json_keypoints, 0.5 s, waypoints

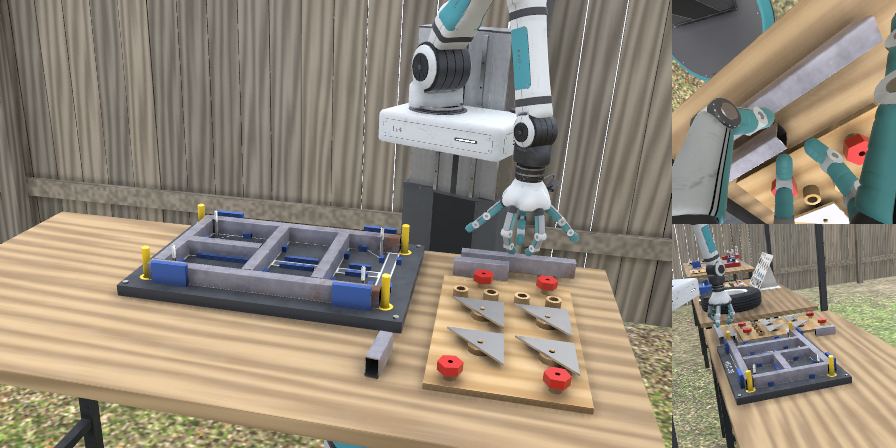R 218 309 52, 0 0 -100, 92 39 0, 42, tips 0 -29 146, 113 -36 129, 17 24 146, -17 24 147, -112 -36 130. Base. Camera 1537 772 597, -76 -55 -35, -59 80 2
{"arm": {"points": [217.7, 308.8, 171.5, 189.5, 296.6, 51.5, 246.7, 320.9, 51.6], "thumb": [0.0, -28.9, 146.4], "index": [113.1, -36.3, 128.9], "middle": [17.4, 23.6, 146.3], "ring": [-16.8, 23.7, 146.7], "little": [-111.7, -36.4, 130.2]}, "base": [0.0, 0.0, 0.000]}

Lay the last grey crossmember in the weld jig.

{"arm": {"points": [220.6, 311.3, 170.2, 192.1, 299.0, 50.2, 249.2, 323.3, 50.3], "thumb": [0.0, -29.4, 146.5], "index": [113.1, -36.3, 128.8], "middle": [17.3, 23.5, 146.4], "ring": [-16.7, 23.6, 146.8], "little": [-113.8, -37.1, 128.0]}, "base": [-23.9, -14.8, 0.000]}
